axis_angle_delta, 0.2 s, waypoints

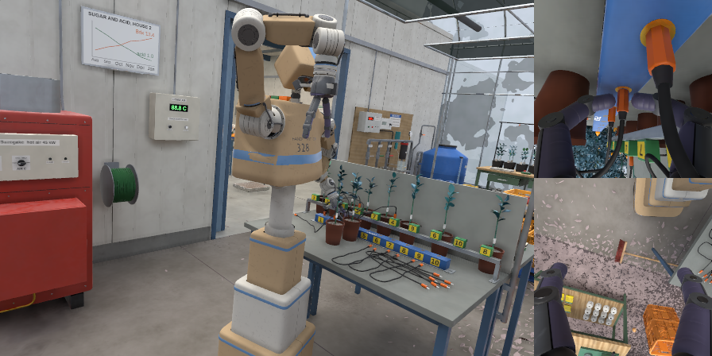R 274 -363 582, 0 0 -100, 0 100 0, 126, tips 0 -74 146, 0 74 147. L 91 631 57, 60 -7 -80, 2 100 -7, 16, tips 0 17 130, 0 -16 131. Base. Camera 648 -1255 625, -49 85 -18, 85 52 9

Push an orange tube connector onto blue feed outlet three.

right position: 0.0 0.0 0.0
left position: 0.1 0.0 0.7; rotation: -0.83 -0.15 -0.54 0.1; gripper: 1.9; thumb: 0.0 0.2 0.0; index: 0.0 -0.2 -0.1
base: 0.0 0.0 0.0
